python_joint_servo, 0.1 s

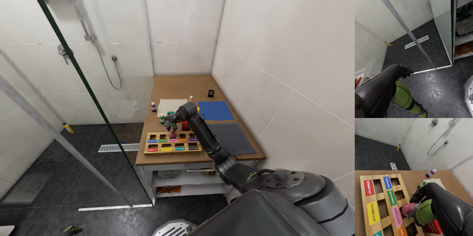R joints 27 19 -9 105 26 -90 1, 525 -216 912, -1 0 -100, 96 27 -1, 23, tips 15 25 124, 21 60 125, 4 66 125, -13 58 122, -28 60 109. L joints -30 42 -3 120 22 -57 26, 281 321 723, -17 0 -98, -98 0 17, 96, tips 15 12 123, 21 -106 124, 4 -106 125, -13 -107 122, -28 -104 102. Torso joints 447. Base. Head -27 42. Camera 96 -37 1423, 66 -34 -67, -45 -89 0
right.servo_j([0.464, 0.334, -0.157, 1.835, 0.460, -1.579, 0.011])
right.gripper.move(0.023)
right.move_thumb(0.015, 0.025, 0.124)
right.move_index(0.021, 0.060, 0.125)
right.move_middle(0.004, 0.066, 0.125)
right.move_ring(-0.013, 0.058, 0.122)
right.move_little(-0.028, 0.060, 0.109)
left.servo_j([-0.524, 0.730, -0.047, 2.094, 0.388, -1.003, 0.446])
left.gripper.move(0.096)
left.move_thumb(0.015, 0.012, 0.123)
left.move_index(0.021, -0.106, 0.124)
left.move_middle(0.004, -0.106, 0.125)
left.move_ring(-0.013, -0.107, 0.122)
left.move_little(-0.028, -0.104, 0.102)
torso.move(0.447)
base.move(0.000, 0.000, 0.000)
head.move(-0.471, 0.732)

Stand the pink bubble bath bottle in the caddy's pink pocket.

right.servo_j([0.456, 0.337, -0.154, 1.832, 0.461, -1.567, 0.007])
right.gripper.move(0.008)
right.move_thumb(0.015, 0.034, 0.122)
right.move_index(0.021, 0.057, 0.124)
right.move_middle(0.004, 0.061, 0.123)
right.move_ring(-0.012, 0.057, 0.121)
right.move_little(-0.027, 0.060, 0.109)
head.move(-0.474, 0.730)
